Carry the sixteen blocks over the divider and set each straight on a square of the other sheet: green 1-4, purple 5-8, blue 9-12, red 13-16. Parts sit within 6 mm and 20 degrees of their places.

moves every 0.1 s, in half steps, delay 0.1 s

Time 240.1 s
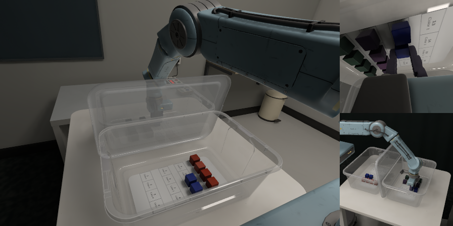C529 R485607417500600500593500538031e510508356

hold
hold
hold
R498488499
R496474498
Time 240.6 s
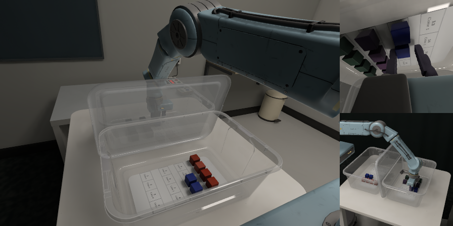C529 R485606417500600500593500538036e510507356

R497452496
R501432494
R504410487
R507400477
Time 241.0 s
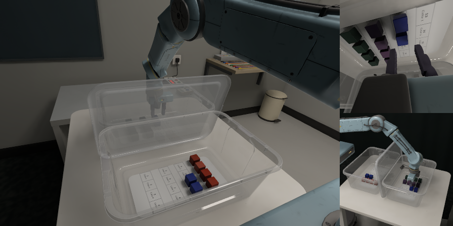C529 R485592415500600500593500538036e510494353

R509394469
R513394464
R515396460498500499500
R516398457
